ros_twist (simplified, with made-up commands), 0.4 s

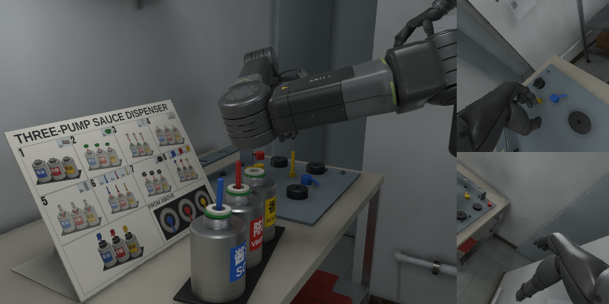R 631 -316 369, 0 0 -100, 83 56 0, 96, tips 15 -12 123, 21 106 124, 4 106 125, -13 107 122, -28 104 102. L 485 243 156, 0 0 -100, -51 86 0, 26, tips 15 -26 124, 23 -67 125, 6 -67 125, -10 -40 66, -21 -39 60. Base. Camera -482 796 421, 89 -36 -27, -37 -93 0

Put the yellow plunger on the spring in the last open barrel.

right_twist: {linear: {x: 0.000, y: -0.002, z: 0.000}, angular: {x: 0.00, y: 0.00, z: 0.00}}
right_gripper: {position: 0.096}
right_thumb: {thumb_x: 0.000, thumb_y: 0.000, thumb_z: 0.000}
right_index: {index_x: 0.000, index_y: 0.000, index_z: 0.000}
right_middle: {middle_x: 0.000, middle_y: 0.000, middle_z: 0.000}
right_ring: {ring_x: 0.000, ring_y: 0.000, ring_z: 0.000}
right_little: {little_x: 0.000, little_y: 0.000, little_z: 0.000}
left_twist: {linear: {x: 0.145, y: -0.133, z: -0.077}, angular: {x: 0.00, y: 0.00, z: -0.35}}
left_gripper: {position: 0.026}
left_thumb: {thumb_x: 0.000, thumb_y: 0.000, thumb_z: 0.000}
left_index: {index_x: 0.000, index_y: 0.000, index_z: 0.000}
left_middle: {middle_x: 0.000, middle_y: 0.000, middle_z: 0.000}
left_ring: {ring_x: 0.000, ring_y: 0.000, ring_z: 0.000}
left_little: {little_x: 0.000, little_y: 0.000, little_z: 0.000}
cmd_vel: {linear: {x: 0.000, y: 0.000}, angular: {z: 0.000}}
